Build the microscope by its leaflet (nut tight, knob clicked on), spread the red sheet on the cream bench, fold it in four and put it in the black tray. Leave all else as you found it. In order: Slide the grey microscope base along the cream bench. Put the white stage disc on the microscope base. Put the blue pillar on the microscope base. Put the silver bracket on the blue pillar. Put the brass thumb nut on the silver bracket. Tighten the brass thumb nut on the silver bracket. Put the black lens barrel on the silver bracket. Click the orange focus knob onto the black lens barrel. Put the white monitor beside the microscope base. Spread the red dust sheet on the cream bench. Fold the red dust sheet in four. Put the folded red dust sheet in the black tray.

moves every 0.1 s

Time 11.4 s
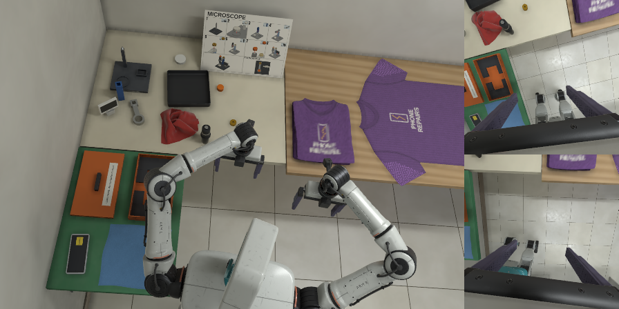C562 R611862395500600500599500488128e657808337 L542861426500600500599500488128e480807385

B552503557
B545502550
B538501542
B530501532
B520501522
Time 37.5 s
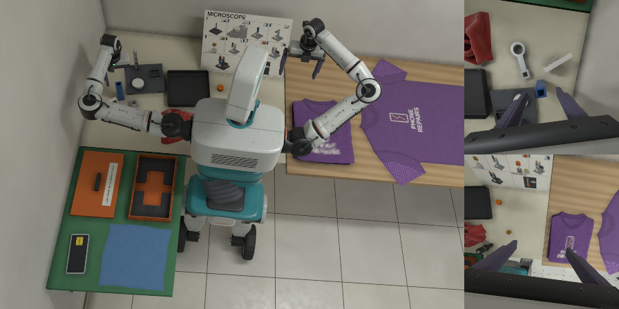C562 R608862539500600500600500492128e657808483 L416921557500600500403500477076e409857482

L501528501500499500500
L501531501
L501530500
L500524500
L500516500
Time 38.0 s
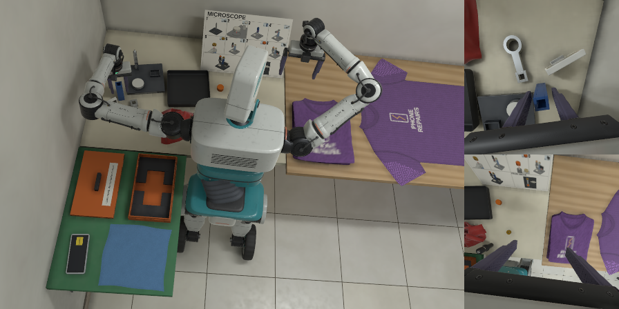C562 R608862539500600500600500492128e657808483 L417936557500600500403500476054e409858483

L500507500
L500502500
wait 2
L500500500500500500460
L500500500500500500460
L500500500500500500460
hold
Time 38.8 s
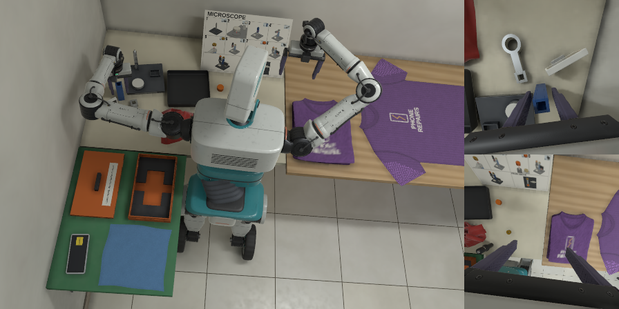C562 R608862539500600500600500492128e657808483 L417937557500600500403500476048e409858483

L500499500500500500460
L500499500500500500471
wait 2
L500497501
L500493501
L501485501
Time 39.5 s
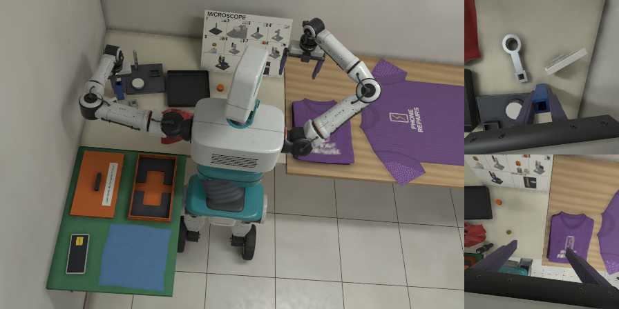C562 R608862539500600500600500492128e657808483 L417936557500600500403500476029e409858483

L501476502
L503468509
L508463522500501500500e507483521
L511462532499502500500
L512462536500503500500
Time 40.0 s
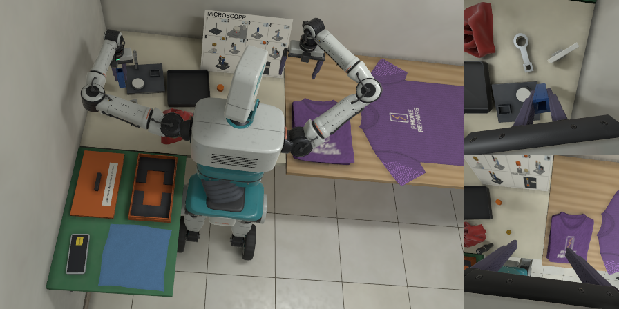C562 R608862539500600500600500492128e657808483 L420919566500600500403500477029e411852491

L514464537500503500500
L514463538
L514462538501502501500
L513463538501503501500
L513465538500503501500
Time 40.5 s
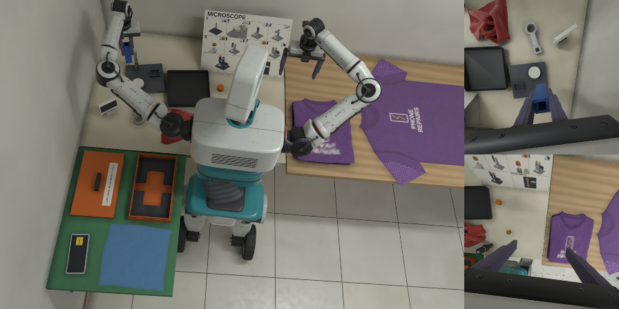C562 R608862539500600500600500492128e657808483 L427898586500600500402500482029e424841512

L513468538500502501500
L511482530501502501500
L505505516
L499519506
L498522501e495504497
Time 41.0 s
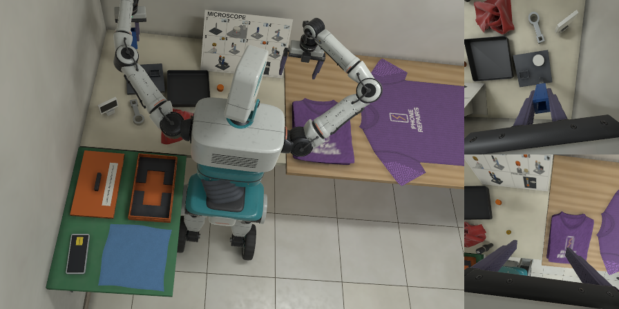C562 R608862539500600500600500492128e657808483 L432894599499600500401499485029e437839525

L500517500e495503497
L501511500
L500506500
hold
hold
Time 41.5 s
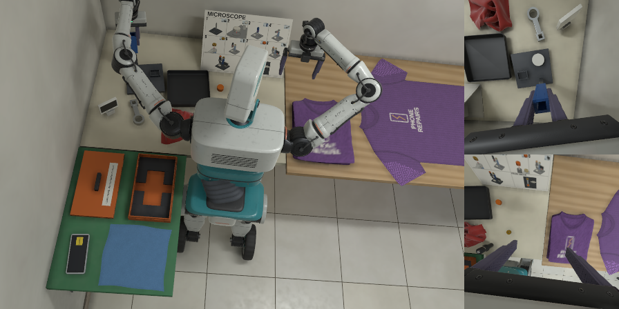C562 R608862539500600500600500492128e657808483 L432900599499600500401499485029e436840524

hold
L500500499500500499500
L500501498
hold
L500500500
L499502500
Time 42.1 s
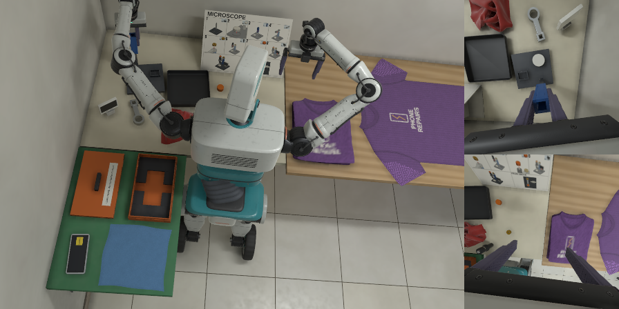C562 R608862539500600500600500492128e657808483 L432901599500600500401500485029e435840524

L500504500
L500505500
L500505500
hold
hold
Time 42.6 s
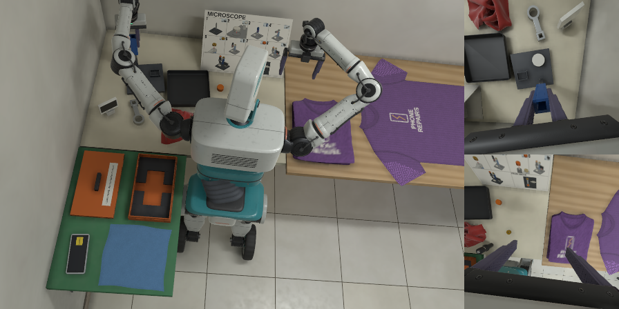C562 R608862539500600500600500492128e657808483 L431903599500600500401500485029e435841524

hold
L500504500
L500511500
L500521500
L500529500
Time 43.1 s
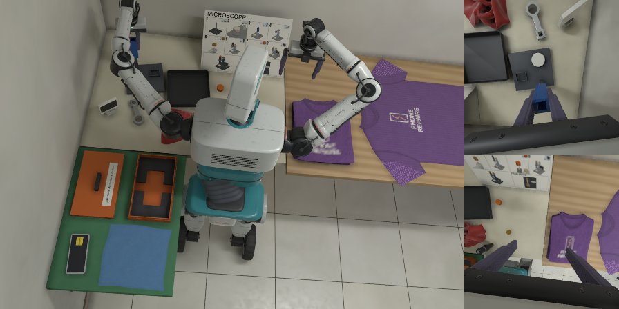C562 R608862539500600500600500492128e657808483 L431910599500600500401500485029e434843523

L500533500
L500535500
L500535500
L500534500
L500527500
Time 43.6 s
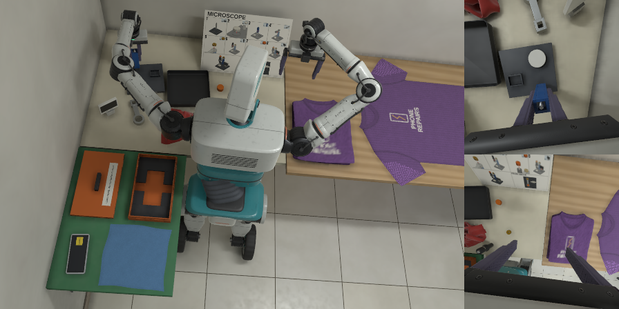C562 R608862539500600500600500492128e657808483 L431929598500600500401500485029e433851524

L500519500
L500510500
L500505500
L500502500
hold
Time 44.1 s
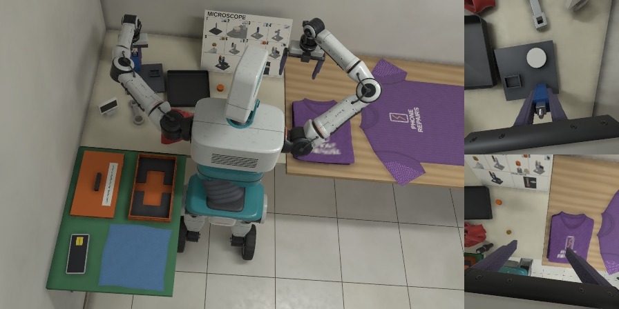C562 R608862539500600500600500492128e657808483 L431933599500600500401500485029e433854524

hold
hold
L500500500500500500521
hold
hold
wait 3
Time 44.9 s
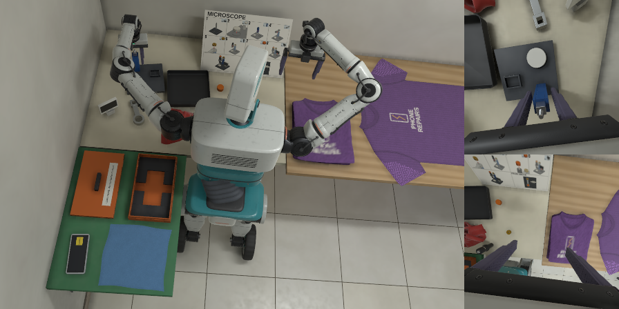C562 R608862539500600500600500492128e657808483 L431933599500600500401500485050e433854524

L500496500
L500489500
L500477500
L500463500
L501457494
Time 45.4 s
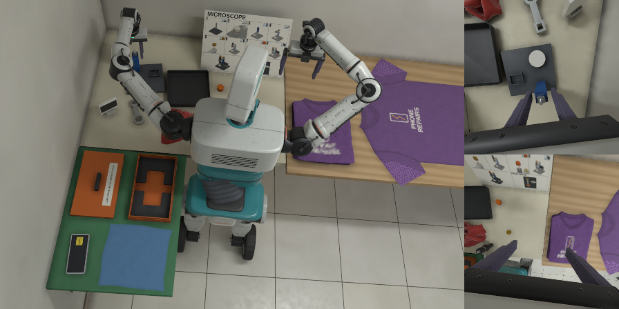C562 R608862539500600500600500492128e657808483 L431921598500600501401500485050e432850523

L502459483e488479484
L501476471499498500500
L502502461499495500500
L502520455499494500500
L503525454500495499500
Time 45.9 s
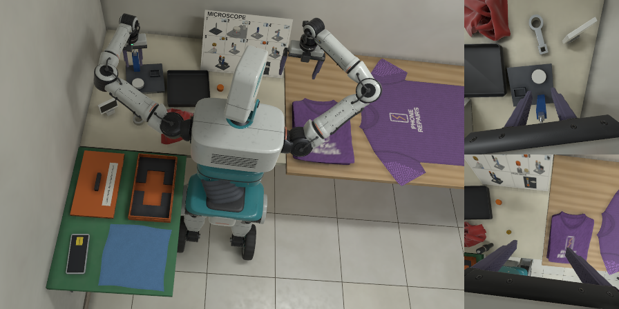C562 R608862539500600500600500492128e657808483 L433918580500600500402500478050e420846508

L503526455500496499500
L503527455499496500500
L503526455499496500500
L503526455499496499500
L503526456499496499500
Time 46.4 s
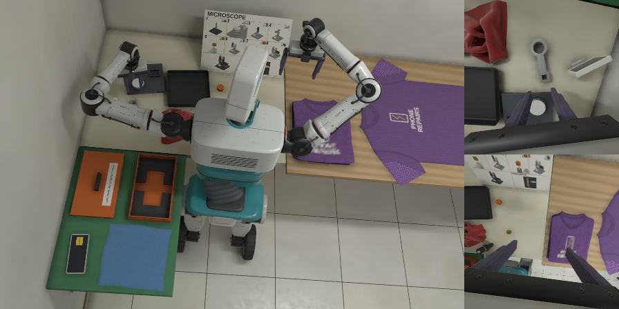C562 R608862539500600500600500492128e657808483 L434932555500600501404500471050e410856486

L503525457499497500500
L502520465499497500500
L501514476
L501508486
hold
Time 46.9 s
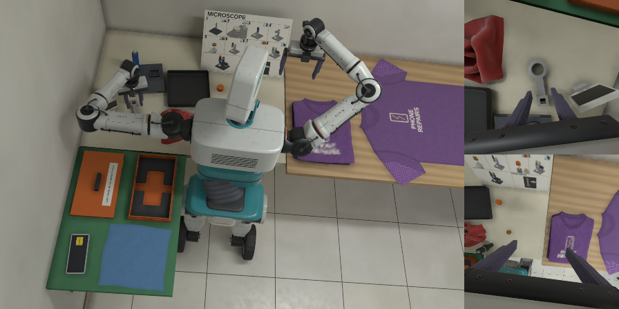C562 R608862539500600500600500492128e657808483 L435940541500600500405500468050e407862472

L500500499500499500500
hold
hold
L500509501
L501518501
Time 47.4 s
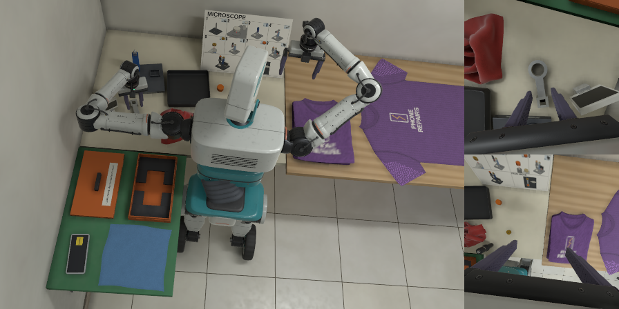C562 R608862539500600500600500492128e657808483 L435943541500600500406500467050e407862472

L501521501
L500519501
L500512500
hold
hold
hold
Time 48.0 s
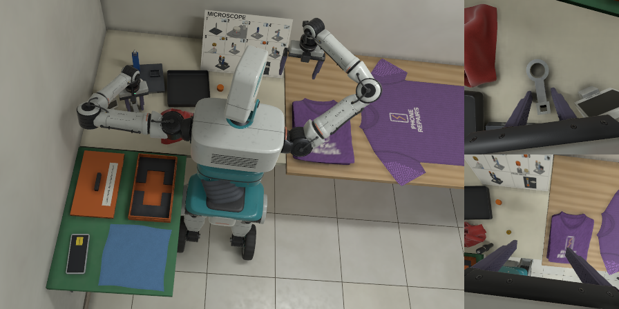C562 R608862539500600500600500492128e657808483 L435949541500600500406500467050e408862475

L500500500500500500460
L500500500500500500460
L500500500500500500460
hold
hold
L500500500500500500473
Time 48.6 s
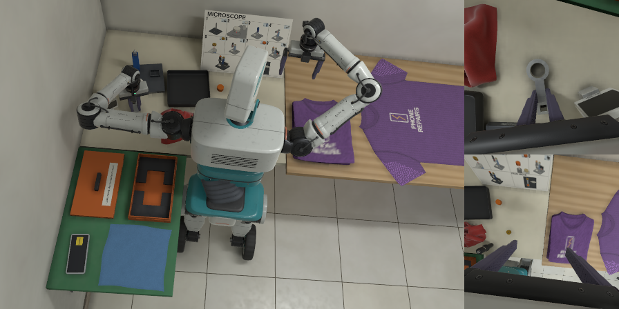C562 R608862539500600500600500492128e657808483 L435949541500600500406500467022e408862475

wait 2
L500497500
L500493500
L500486501
L500477502
L500469511500501500500
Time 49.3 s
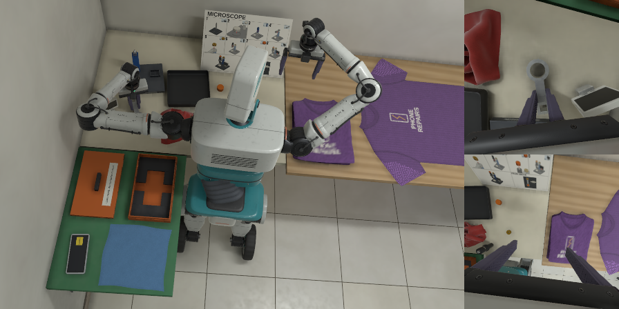C562 R608862539500600500600500492128e657808483 L435943542500600500406500467022e407862473

L499466524499503500500
L499466535499504500500
L498467540500504500500
L498467542501504500500e510481535
L498467543501505500500
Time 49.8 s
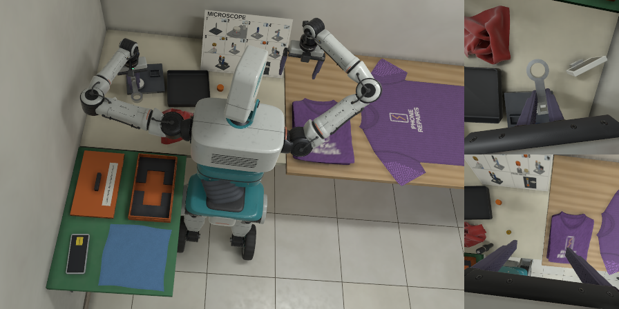C562 R608862539500600500600500492128e657808483 L435925560500600500404500473022e410855489

L497467543500505501500
L497468542500504501500
L498467542501504501500
L498467542501504500500
L498478536501504500500
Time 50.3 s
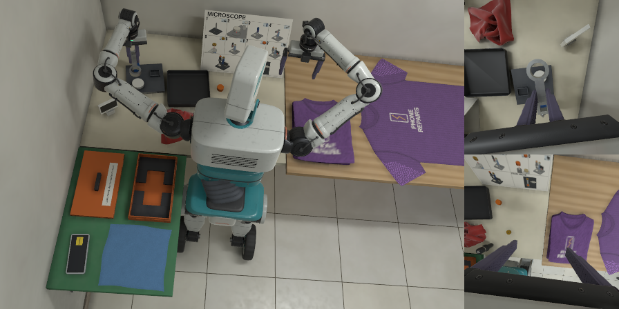C562 R608862539500600500600500492128e657808483 L433907583500600500402500482022e421845509

L498495527501503501500
L498509516
L499516506
L499516501500500500500
L499512499
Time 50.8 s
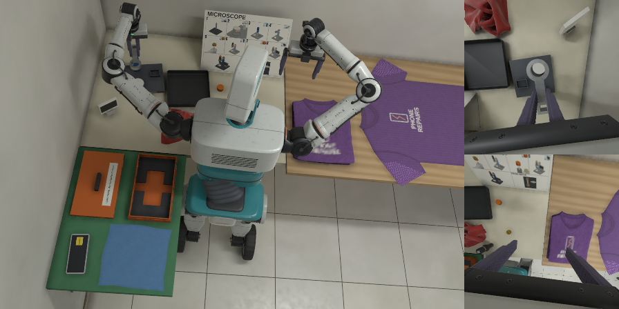C562 R608862539500600500600500492128e657808483 L433910591500600500401500484022e426846516

L500507499
hold
L500500500
hold
hold
L500500500
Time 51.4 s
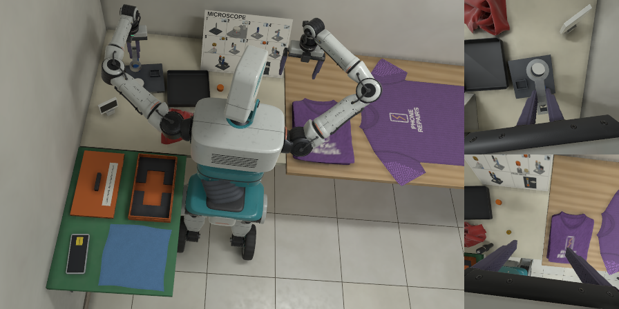C562 R608862539500600500600500492128e657808483 L433912591500600500401500484022e426846516

L500501499
hold
hold
L500502500
L500504500
